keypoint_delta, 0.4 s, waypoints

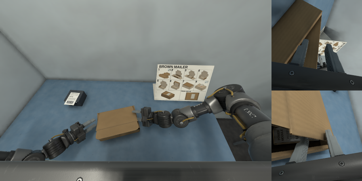R -8 644 295, -79 51 35, -11 -67 73, 37. L -267 637 238, 59 37 72, 6 -91 41, 36. Base. Head 0 52. Camera 753, 0 79 62, 100 0 0

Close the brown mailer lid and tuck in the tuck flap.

R500502501500497503501504497 L449490485571447422583446420 B500500500
